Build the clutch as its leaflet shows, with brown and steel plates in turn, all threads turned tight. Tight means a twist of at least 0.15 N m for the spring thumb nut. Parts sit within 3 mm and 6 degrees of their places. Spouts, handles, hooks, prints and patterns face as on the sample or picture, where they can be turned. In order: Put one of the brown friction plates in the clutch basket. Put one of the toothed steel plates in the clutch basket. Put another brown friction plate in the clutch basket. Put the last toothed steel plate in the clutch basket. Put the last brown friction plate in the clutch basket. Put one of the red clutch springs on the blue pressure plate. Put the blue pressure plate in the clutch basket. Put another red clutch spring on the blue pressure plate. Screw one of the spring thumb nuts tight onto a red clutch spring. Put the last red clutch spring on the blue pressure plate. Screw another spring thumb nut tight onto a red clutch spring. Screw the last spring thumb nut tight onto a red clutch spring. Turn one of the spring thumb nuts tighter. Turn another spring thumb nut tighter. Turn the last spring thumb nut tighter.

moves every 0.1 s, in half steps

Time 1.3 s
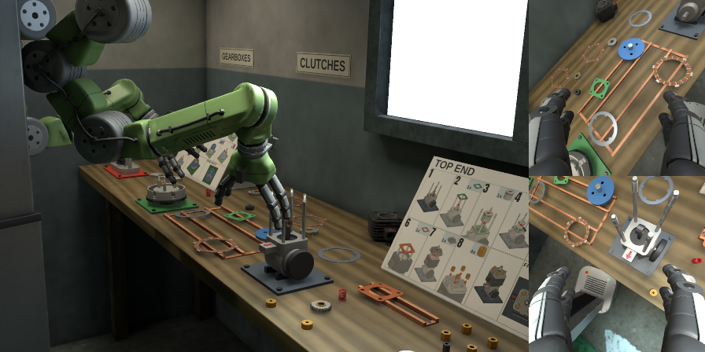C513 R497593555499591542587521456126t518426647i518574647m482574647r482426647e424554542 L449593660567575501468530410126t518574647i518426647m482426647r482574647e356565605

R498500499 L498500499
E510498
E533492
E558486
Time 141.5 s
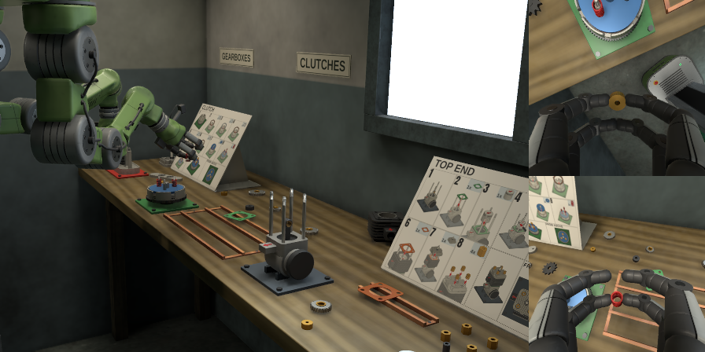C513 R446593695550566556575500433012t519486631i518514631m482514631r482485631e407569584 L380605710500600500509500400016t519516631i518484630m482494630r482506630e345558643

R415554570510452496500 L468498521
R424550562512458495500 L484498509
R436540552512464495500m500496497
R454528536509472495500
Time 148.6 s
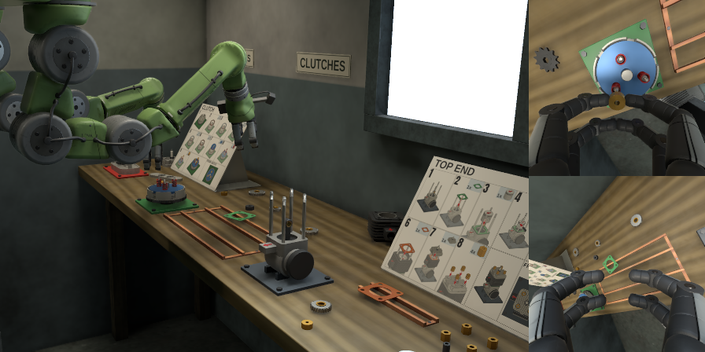C513 R494570629516585550503550414030t519477631i518523631m482523630r482477630e429558562 L412612720500600500511500401015t519516631i518484630m482494630r482506630e365553658

R582492394488546529500 Li502515492
R580492394490546528500 Li502515492
R580492394489548526500 Li502515492
R580490394487548525500 Li502515492
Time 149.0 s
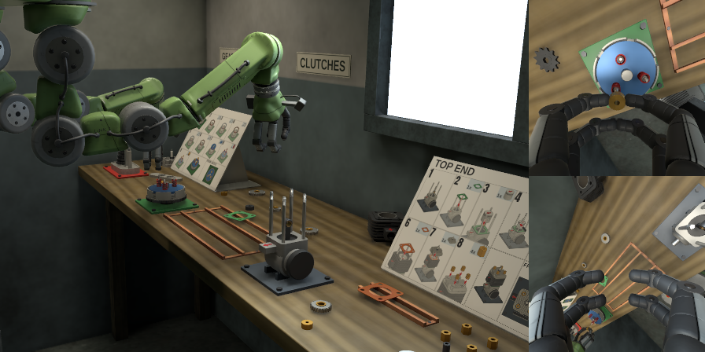C513 R511569607513591540465541416030t519477631i518523631m482523630r482477630e440550560 L412612720500600500511500401015t519516631i518484630m482494630r482506630e365553658

R581490395489548523500e570464486 Li502515492e503496503
R579490397489548521500e569460481 L499498499i502515492e503502503
R577494397488548519500e568458480 Li502515492e503506503
R574494396486548518500 Li502515492
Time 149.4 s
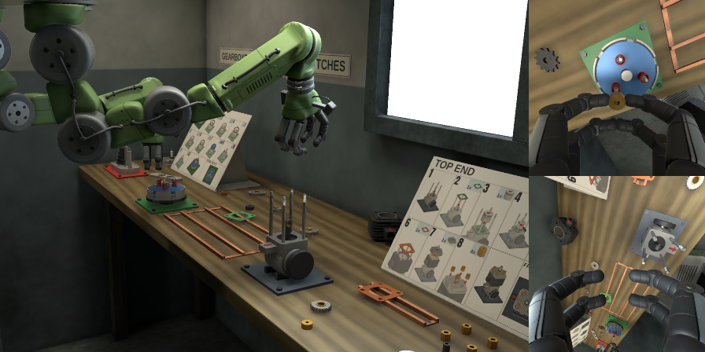C513 R528567586508595529433527431030t519477631i518523631m482523630r482477630e454541555 L413612720500600500511500401015t519516631i518484630m482494630r482506630e365553658

R566502400486548515500 Li502515492
R559508404487544512500 Li502515492
R548520409488540511500 Li502515492
R538530410488538508500 Li502515492
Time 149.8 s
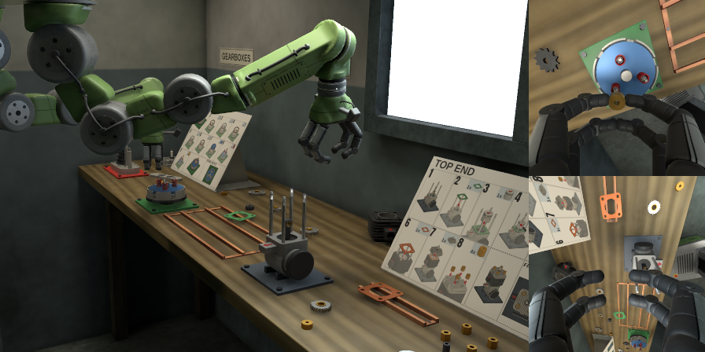C513 R541569565505598518412513454030t519477631i518523631m482523630r482477630e465535550 L413612719500600500511500401015t519516631i518484630m482494630r482506630e365554658

R526542415488534508500 Li503515492
R516550419490530507500 Li503515492
R506558425490526504500 Li503515492
R495568429491524502500 Li503515492
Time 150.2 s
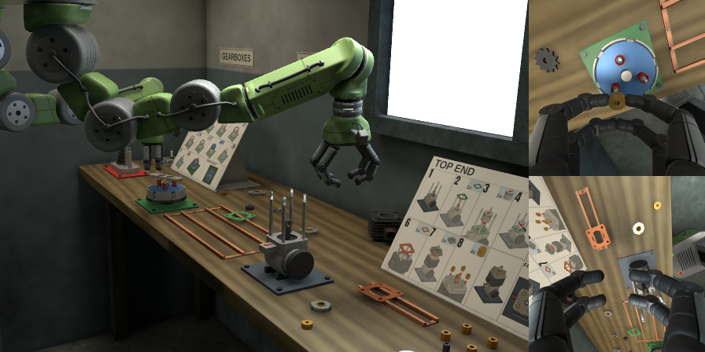C513 R545580548503599511404505474030t519477631i518523631m482523630r482477630e469538544 L413612719500600500511500401015t519516631i518484630m482494630r482506630e365554658

R484580431491520502500 Li503515492
R474590432493518504500 Li503515492
R465598437494514503500 Li503515492
R459602440496512501500 Li503515492
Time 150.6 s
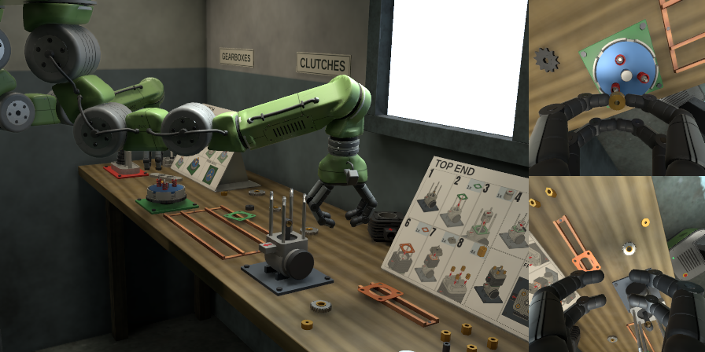C513 R541598534501600506401502487030t519477631i518523631m482523630r482477630e465550539 L413612719500600500511500401015t519516631i518484630m482494630r482506630e365554658

R456606442494510500500 Li503515492
R458604444493510501500 Li503515492
R460594450494508503500 Li503515492
R466580456496508501500 Li503515492
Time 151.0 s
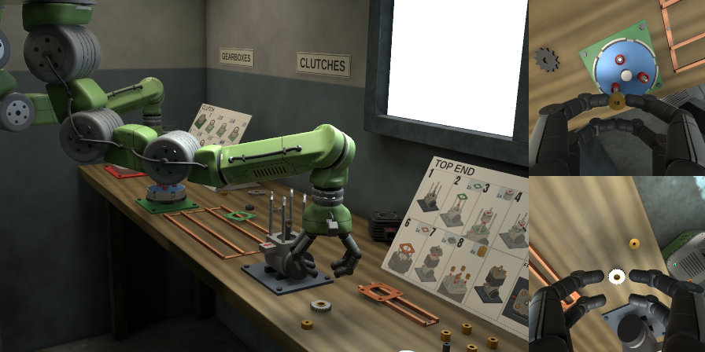C513 R533620522500600502400500494030t519477631i518523631m482523630r482477630e457564536 L412612719500600500511500401015t519516631i518484630m482494630r482506630e365554658

R472562466497506500500 Li503515492
R479544476497504500500 Li503515492
R487522485 Li503515492
R493508495 Li503515492
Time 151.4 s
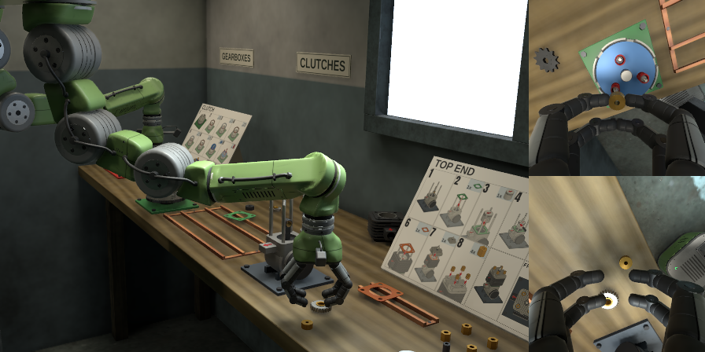C513 R529630517500600500400500497030t519477631i518523631m482523630r482477630e454569534 L413612719500600500511500401015t519516631i518484630m482494630r482506630e365554658

Li503515492
Li503515492
Li503515492
Li503515492
Li503515492
R496496501 L494500503i503515492
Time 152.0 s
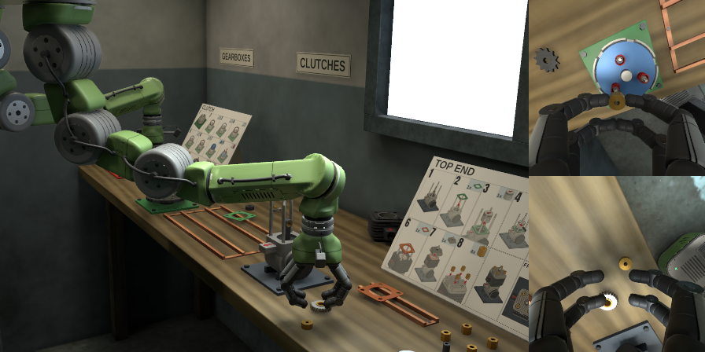C513 R529630517500600500400500497030t519477631i518523631m482523630r482477630e454569534 L413612719500600500511500401015t519516631i518484630m482494630r482506630e365554658

Li503515492
Li503515492
Li503515492
Li503515492
L499504499i503515492
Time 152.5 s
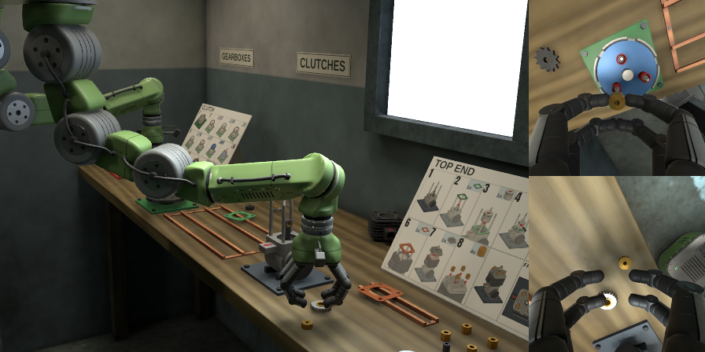C513 R529630517500600500400500497030t519477631i518523631m482523630r482477630e453569534 L412612720500600500511500401015t519516631i518484630m482494630r482506630e365554659

R497498500 L497522500i503515492
L499536501i503515492
L499534501i503515492
L499522501i503515492
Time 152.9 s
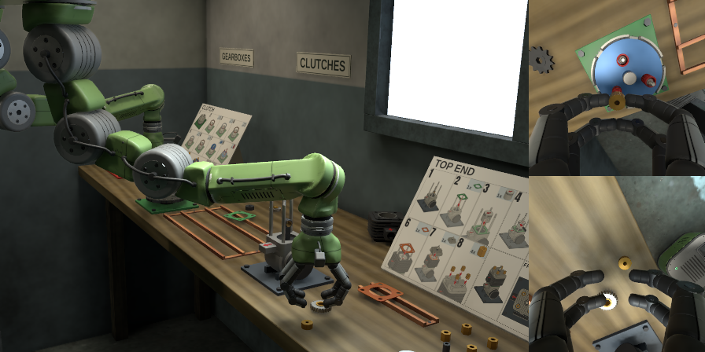C513 R529630517500600500400500497030t519477631i518523631m482523630r482477630e453569534 L413618720500600500511500401015t519516631i518484630m482494630r482506630e365556659

L497510500i503515492
Li503515492
Li503514492
Lt500493496i503510495m500509495r500491495
Lt500495497i503507497m500506497r500494497
Li503508496m500507496r500493496
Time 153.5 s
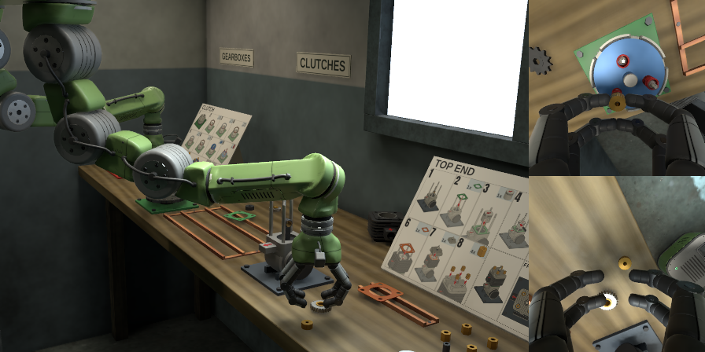C513 R529630517500600500400500497030t519477631i518523631m482523630r482477630e453569534 L413619720500600500511500401016t519516631i518484630m482494630r482506630e365556659

L496500501500520500500t499493496i503510495m500509495r500491495
L495500507500546500500t499491495i503512494m500511494r500490494
L497500508500562500500t500493496i503510495m500509495r500491495
L497500508500568500500t500492496i503511495m500510494r500490494
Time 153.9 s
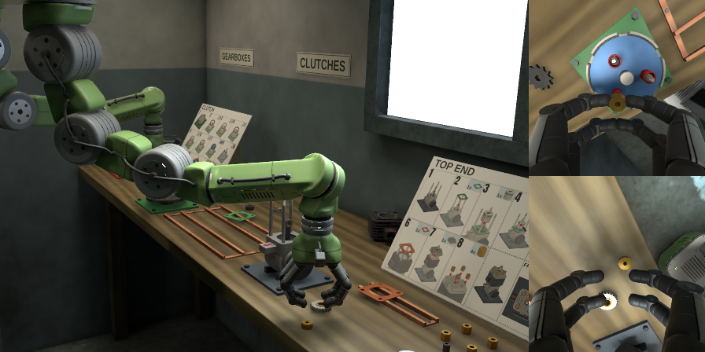C513 R529630517500600500400500497030t519477631i518523631m482523630r482477630e453569534 L413619721500600500485500401016t518516631i518484630m482494630r482506630e365557659

L498500510500570500500t500491495i503513494m500512493r500488493
L500500508500570500500t500490494i503514492m500513491r500487491
L500500508500568500500i503515492
L501500510500568500500i503515492
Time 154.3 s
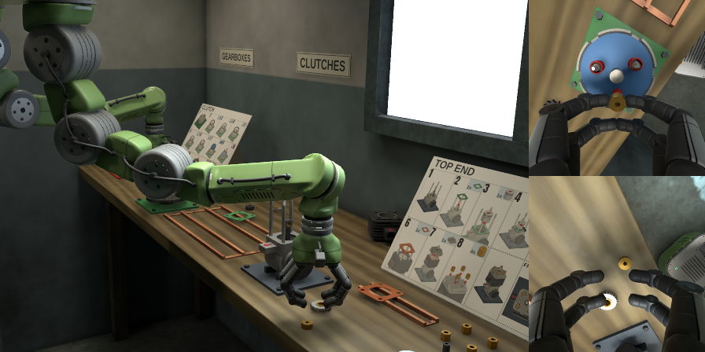C513 R529630517500600500400500497030t519477631i518523631m482523630r482477630e453569534 L413619723500600501445501417015t518516630i518484630m482494630r482506630e366557661

L502498509500568500500i503515492
L504498507500568500500i503514493
L503498506500550500500i503515493
Li503514493
